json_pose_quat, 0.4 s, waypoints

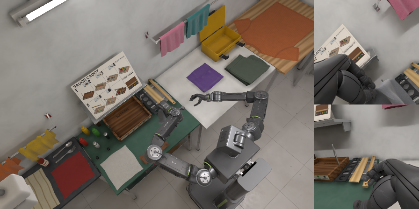R 550 -184 201, 17 75 -64, 99 -13 11, 40, tips 13 13 104, 17 66 105, 3 66 106, -10 66 102, -23 68 92. L 602 62 391, 47 0 -88, -88 0 -47, 0, tips 13 -25 104, 18 -36 103, 3 -36 104, -11 -38 103, -23 -40 92. Base. Camera -64 469 1821, 43 -23 -87, -63 -77 -10
{"right": {"position": [0.550, -0.184, 0.201], "rotation": [0.242, -0.664, -0.614, -0.351], "gripper": 0.040, "thumb": [0.013, 0.013, 0.104], "index": [0.017, 0.066, 0.105], "middle": [0.003, 0.066, 0.106], "ring": [-0.010, 0.066, 0.102], "little": [-0.023, 0.068, 0.092]}, "left": {"position": [0.602, 0.062, 0.391], "rotation": [0.169, -0.688, 0.685, -0.171], "gripper": 0.000, "thumb": [0.013, -0.025, 0.104], "index": [0.018, -0.036, 0.103], "middle": [0.003, -0.036, 0.104], "ring": [-0.011, -0.038, 0.103], "little": [-0.023, -0.040, 0.092]}, "base": [0.000, 0.000, 0.000]}

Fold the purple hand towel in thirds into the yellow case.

{"right": {"middle": [0.004, 0.066, 0.105], "little": [-0.024, 0.067, 0.091]}, "left": {"position": [0.603, 0.062, 0.391], "thumb": [0.014, -0.040, 0.100], "index": [0.016, -0.030, 0.101], "middle": [0.004, -0.034, 0.103], "ring": [-0.011, -0.039, 0.103]}}
